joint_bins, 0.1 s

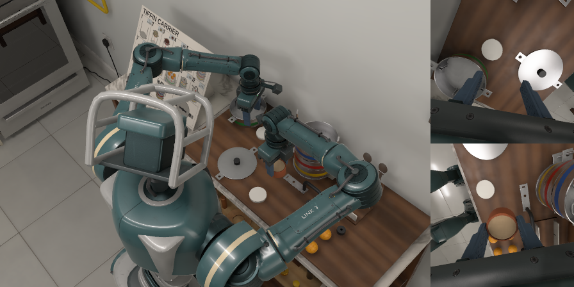R joints 105 16 -104 103 102 -78 -5, 395 -6 183, 0 0 -100, 100 -1 0, 49. L joints 98 41 -107 89 97 -79 -24, 511 218 141, -1 -1 -100, -94 -35 1, 66. Torso joints 382. Base. Camera -217 -587 1378, 36 51 -78, 74 -67 -10

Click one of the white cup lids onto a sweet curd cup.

130 127 131 113 133 121 113 90 124 118 125 112 130 133 98 153 122 128 128 128
